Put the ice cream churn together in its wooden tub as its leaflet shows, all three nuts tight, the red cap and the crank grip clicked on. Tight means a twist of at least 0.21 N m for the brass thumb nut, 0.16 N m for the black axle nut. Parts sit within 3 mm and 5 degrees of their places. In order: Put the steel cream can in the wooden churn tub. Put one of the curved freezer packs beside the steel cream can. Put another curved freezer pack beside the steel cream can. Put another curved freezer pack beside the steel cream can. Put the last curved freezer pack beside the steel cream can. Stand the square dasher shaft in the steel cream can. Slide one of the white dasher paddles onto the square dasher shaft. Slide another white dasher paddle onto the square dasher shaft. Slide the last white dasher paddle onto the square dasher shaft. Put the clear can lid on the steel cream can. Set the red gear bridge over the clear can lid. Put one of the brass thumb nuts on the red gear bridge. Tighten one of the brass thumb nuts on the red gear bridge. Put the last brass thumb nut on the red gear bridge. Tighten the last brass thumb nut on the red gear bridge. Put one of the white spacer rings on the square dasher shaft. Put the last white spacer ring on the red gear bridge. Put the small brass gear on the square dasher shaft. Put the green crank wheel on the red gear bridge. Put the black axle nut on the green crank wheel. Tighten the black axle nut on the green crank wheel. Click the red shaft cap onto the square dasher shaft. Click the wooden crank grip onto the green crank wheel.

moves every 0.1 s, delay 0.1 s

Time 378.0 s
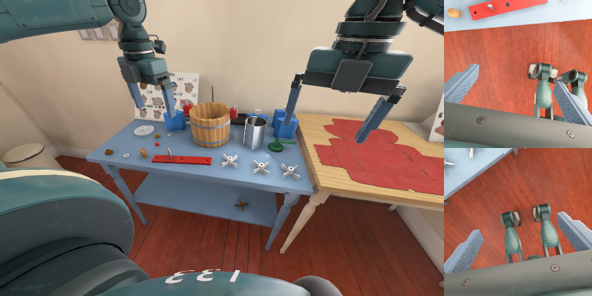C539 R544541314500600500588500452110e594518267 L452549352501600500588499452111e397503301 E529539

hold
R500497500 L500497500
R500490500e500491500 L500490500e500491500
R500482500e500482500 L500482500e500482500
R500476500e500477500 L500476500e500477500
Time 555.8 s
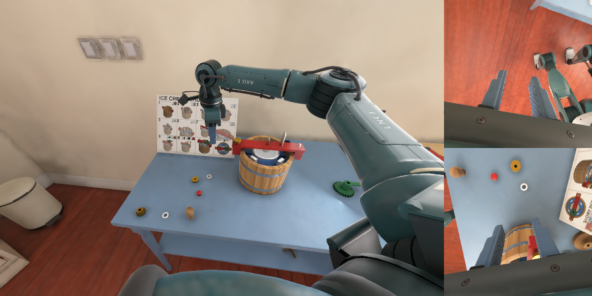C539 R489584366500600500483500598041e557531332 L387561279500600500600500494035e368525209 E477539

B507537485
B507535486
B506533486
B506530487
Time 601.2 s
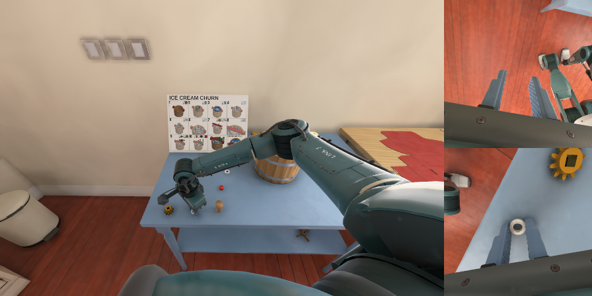C539 R472641328501600501430500571022e542558331 L387561279500600500600500494035e368525208 E477539

R509485506500504500500
R516472511500507500500
R524461515500510500500
R534457520500513500500
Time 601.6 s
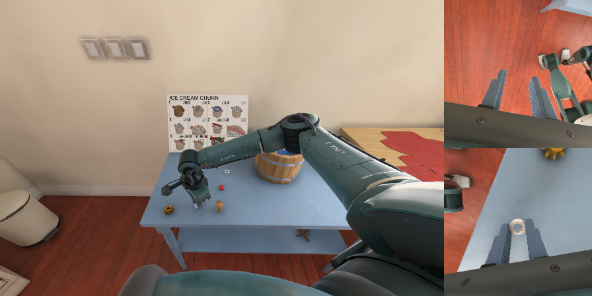C539 R477632331500600501436500577022e547555332 L387561279500600500600500494035e368525208 E477539

R541459525499514500500
R546464528499515500500e544477495
R548467530500516500500
R549469530500516499500
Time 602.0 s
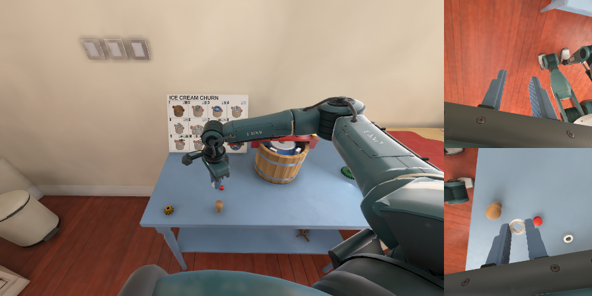C539 R495615342500600501454500589022e565544332 L387561279500600500600500494035e368525208 E477539

R549470531499516499500
R550471531499516500500
R550471531500516500500
R550471531500516499500
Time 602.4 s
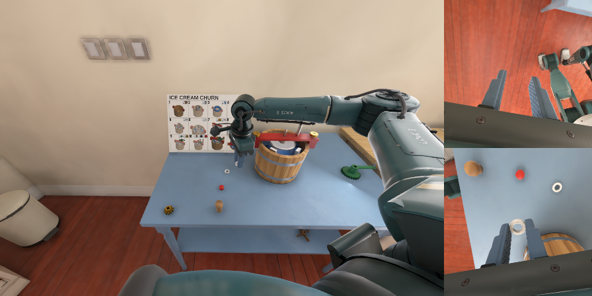C539 R516602356500600500476500597022e583539326 L387561279500600500600500494035e368525208 E477539

R549470531500516499500
R550471532500516500500
R550472532500516500500e513489490
R550473532500516499500
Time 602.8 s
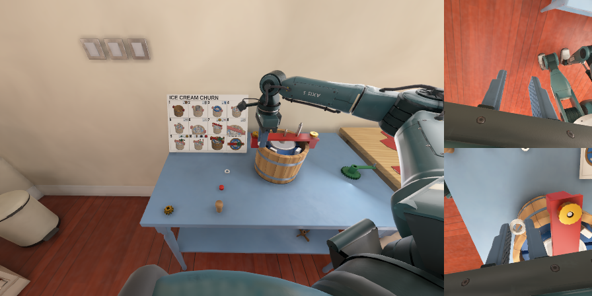C539 R537589369500600499500501600022e593536320 L387561279500600500600500494035e368525209 E477539

R549475531501516499500
R544480527501514499500
R536485522500511500500
R524491516500507500500
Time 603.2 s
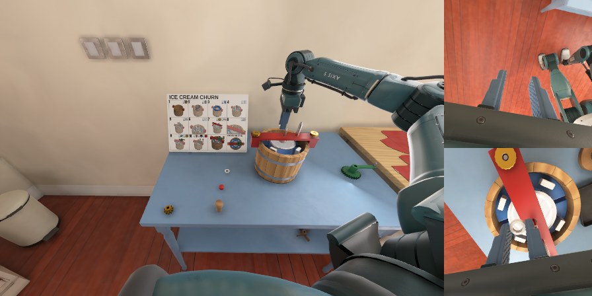C539 R557579382501600499522500598022e595532318 L387560279500600500600500494035e368524209 E477539

R515496510500504499500
R507499505501502499500
hold
hold
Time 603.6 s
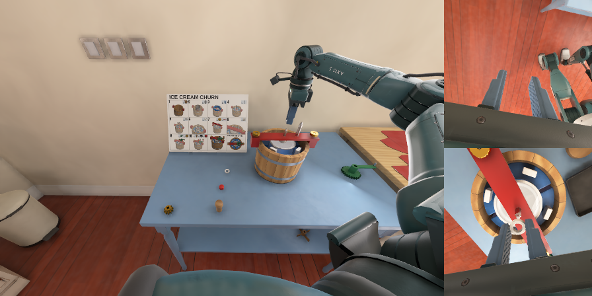C539 R563577386501600500527500596022e595531318 L387560279500600500600500494035e368524209 E477539

R500500500
R500501500
R500507500
R499514500
R499518500
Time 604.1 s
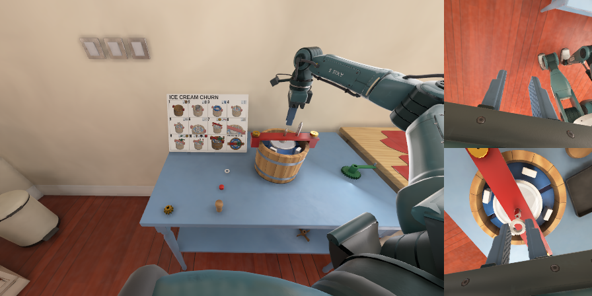C539 R563579386501600500527500596022e595532318 L387560279500600500600500494035e368524209 E477539

R499518501500500499500
R500516500
R500513500
R501515500
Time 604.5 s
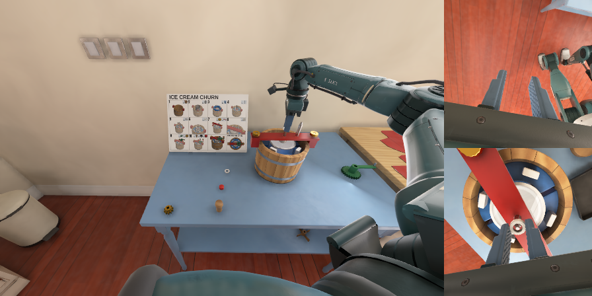C539 R563586386502600500527500596022e595534318 L387560279500600500600500494035e368524209 E477539

R500517500
R500515500
R500510500
hold
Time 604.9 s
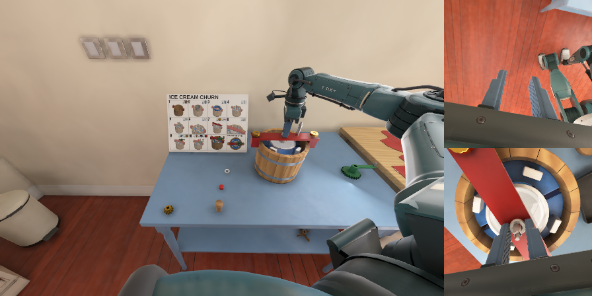C539 R563593386502600500527500596022e595536318 L387560279500600500600500494035e368524209 E477539

hold
hold
R500502500499500500514
R500502500500500500512
R500501500500500500500
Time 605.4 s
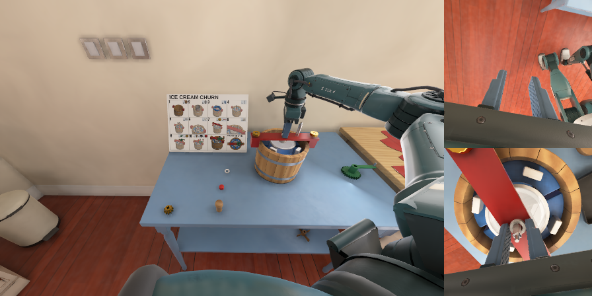C539 R563593386502600499527500596027e595537318 L387560279500600500600500494035e368524209 E477539

hold
R500497500
R499491500
R494482500
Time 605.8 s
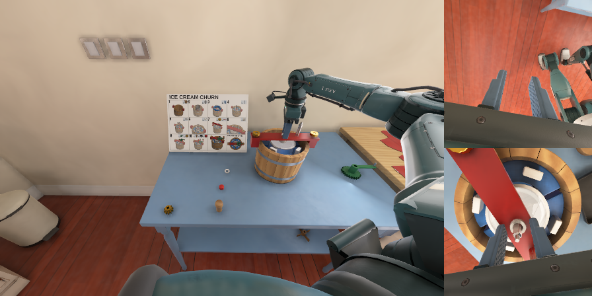C539 R563592386502600499527500596034e595536318 L387560279500600500600500494035e368524209 E477539

R485474499
R473473496
R461480494
R450490494e479492513
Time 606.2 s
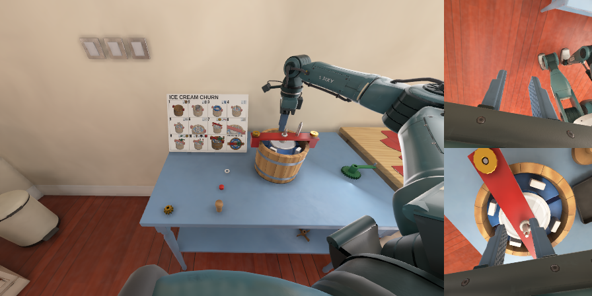C539 R554582385502600500527500596034e593534320 L387560279500600500600500494035e368524209 E477539

R443499494500500501500e474492515
R442509493500500501505e472498515
R447519493
R454529495
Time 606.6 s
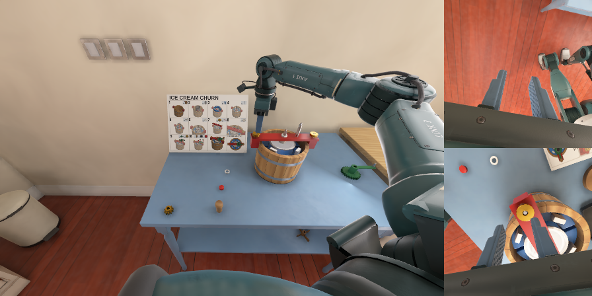C539 R531584382501600500527500596039e583532325 L387561279500600500600500494035e368525209 E477539

R463540496500500501497
R470549497
R475556498
R478558498
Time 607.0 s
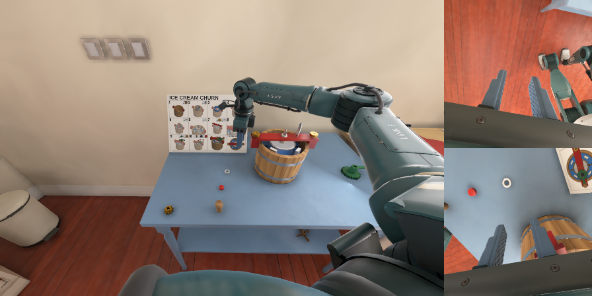C539 R515602380501600499527500596036e573538330 L387561279500600500600500494035e368525209 E477539

R479558498
R481553499
R483546498
R488534499
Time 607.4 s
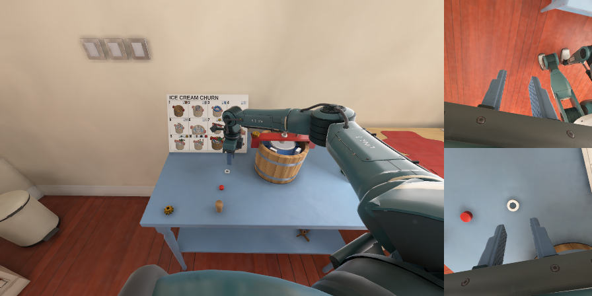C539 R507626379500600499527501596036e563549332 L387561279500600500600500494035e368525208 E477539

R492522499
R496511500
hold
R500501500
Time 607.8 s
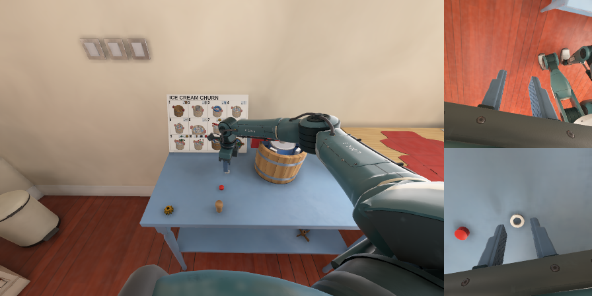C539 R504634378500600500527500596036e558555332 L387561279500600500600500494035e368525208 E477539

hold
hold
R500503500
R500508499
R501513499501500500500
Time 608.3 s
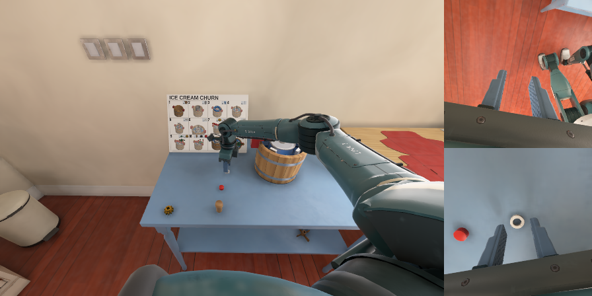C539 R504635378500600500527500596036e558555332 L387561279500600500600500494035e368525209 E477539

R501514499
R500511499
R500506500500500500475
hold
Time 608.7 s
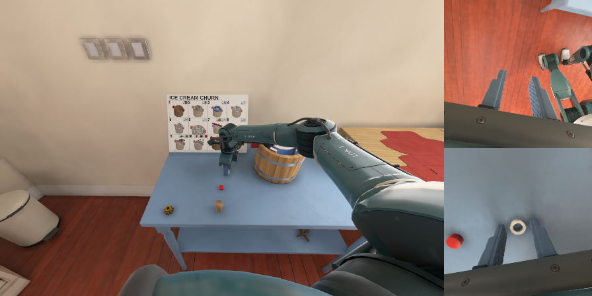C539 R504641378500600500527500596036e557558331 L387561279500600500600500494035e368525208 E477539

hold
hold
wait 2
R500499500
R502492500
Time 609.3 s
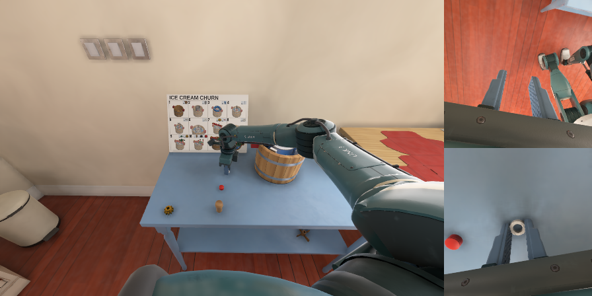C539 R504641378500600500527500596021e557558331 L387561279500600500600500494035e368525209 E477539

R505481500500501500500
R509464501e517478501
R513449501499501500500e520471501
R517440501499502500500
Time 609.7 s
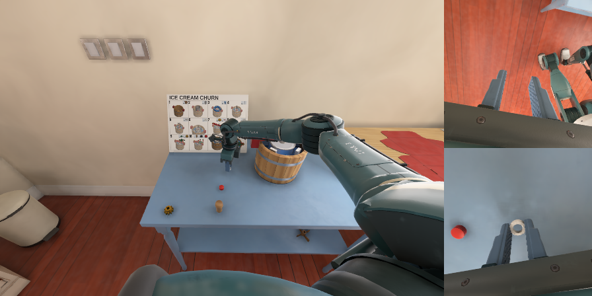C539 R506633378500600501528499596021e561553332 L387561279500600500600500494035e368525208 E477539

R520437501
R522437502500502500500
R523438502500503500500
R527443502499503499500
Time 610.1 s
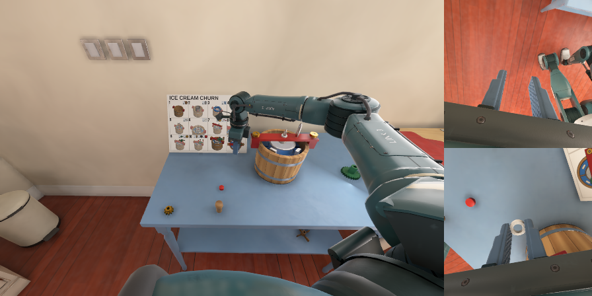C539 R514607379500600501530499595021e572541330 L387561279500600500600500494035e368525208 E477539

R532449503499503499500
R541458504500504500500
R550467505500505500500
R558476506499506499500
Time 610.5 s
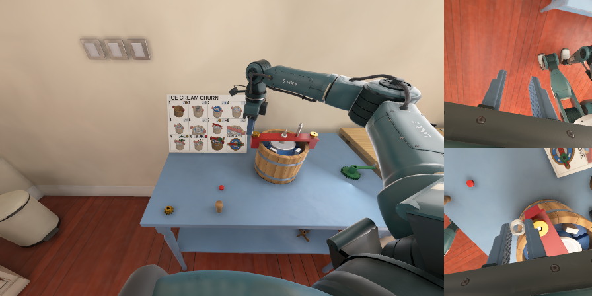C539 R528584380500600501535499594021e581533326 L387561279500600500600500494035e368525208 E477539

R562482507499507499500
R564485507500507499500
R562485507501506499500
R555487506500506499500e515496488
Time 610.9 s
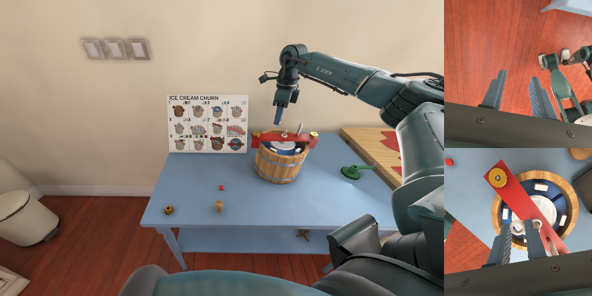C539 R554575383501600500544500590021e593532320 L387561279500600500600500494035e368525208 E477539

R545490505500505500500e510495492
R531493503500503500500
R519496502500502499500
R508498501
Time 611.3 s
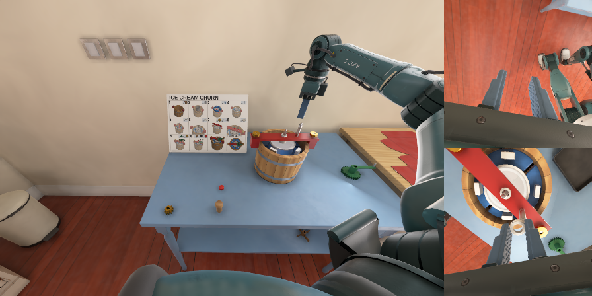C539 R574571385501600500550500586021e598530315 L387561279500600500600500494035e368525208 E477539

hold
hold
hold
hold
R500507500
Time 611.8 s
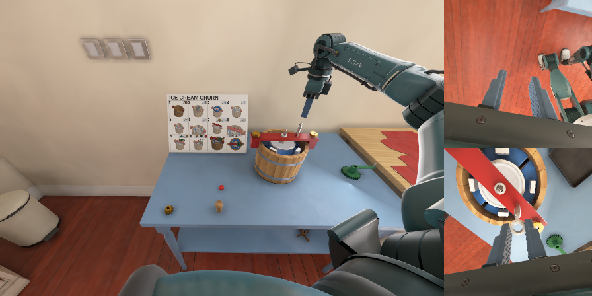C539 R576570386502600500551499586021e598530315 L387561279500600500600500494035e368525209 E477539

R500514500
R500519500
R500519500
R500516500
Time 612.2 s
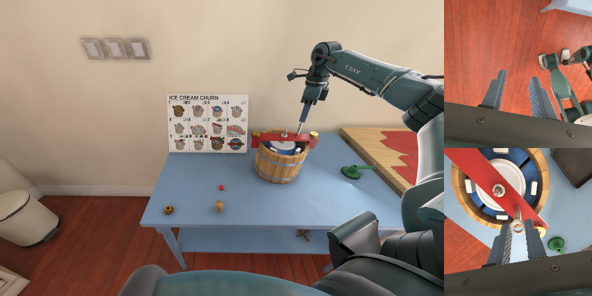C539 R576576386502600500551499586021e599532315 L387561279500600500600500494035e368525208 E477539

R500514500
R500518500
R500523500
R500528501
